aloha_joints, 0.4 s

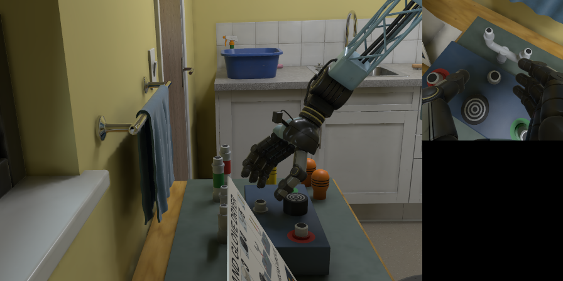R joints -46 49 -53 127 -49 -41 153, 741 53 159, 64 10 -76, 17 -98 1, 89, tips 0 -57 176, 30 55 178, 0 55 178, -30 55 178. Torso joints 523. Camera 1135 987 577, -25 -92 -29, -96 27 -3
[-0.806, 0.855, -0.917, 2.219, -0.849, -0.711, 2.673, 0.58, 0.000, -0.057, 0.176, 0.030, 0.055, 0.178, 0.000, 0.055, 0.178, -0.030, 0.055, 0.178, 0.523]

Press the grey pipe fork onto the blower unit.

[-0.876, 0.890, -0.862, 2.154, -0.345, -0.451, 2.607, 0.59, 0.000, -0.057, 0.176, 0.030, 0.055, 0.178, 0.000, 0.055, 0.178, -0.030, 0.055, 0.178, 0.523]
